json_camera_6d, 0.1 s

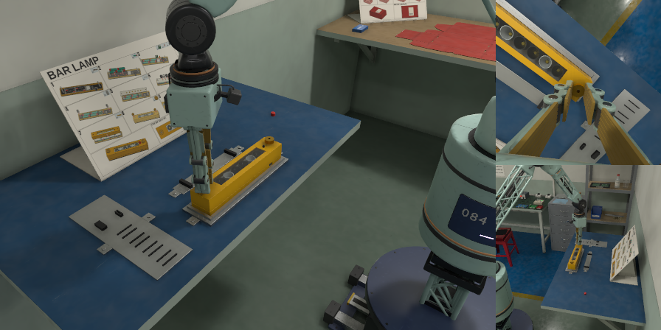R -99 31 877, 0 82 58, -12 58 -81, 23. Base. Camera 1408, 0 -82 -58
{"arm": {"position": [-0.099, 0.031, 0.877], "rotation": [0.993, 0.064, -0.096, -0.116, 0.575, -0.810], "gripper": 0.023}, "base": [0.000, 0.000, 0.000]}

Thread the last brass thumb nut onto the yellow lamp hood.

{"arm": {"position": [-0.099, 0.036, 0.881], "rotation": [0.993, 0.067, -0.095, -0.116, 0.573, -0.811], "gripper": 0.011}, "base": [0.000, 0.000, 0.000]}
